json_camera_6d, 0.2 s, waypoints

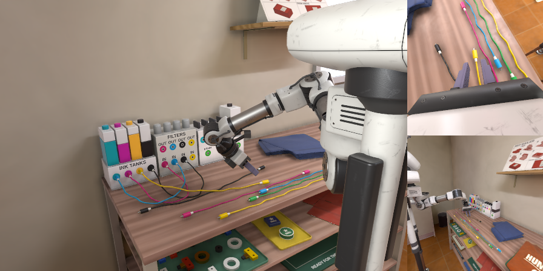R 185 131 1078, 68 61 40, 30 27 -92, 27. Base. Camera 532, -6 -95 -31
{"arm": {"position": [0.185, 0.131, 1.078], "rotation": [0.667, -0.745, -0.006, 0.296, 0.271, -0.916], "gripper": 0.027}, "base": [0.000, 0.000, 0.000]}

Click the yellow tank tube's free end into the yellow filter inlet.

{"arm": {"position": [0.196, 0.137, 1.084], "rotation": [0.666, -0.746, -0.006, 0.299, 0.274, -0.914], "gripper": 0.027}, "base": [-0.001, 0.000, 0.000]}
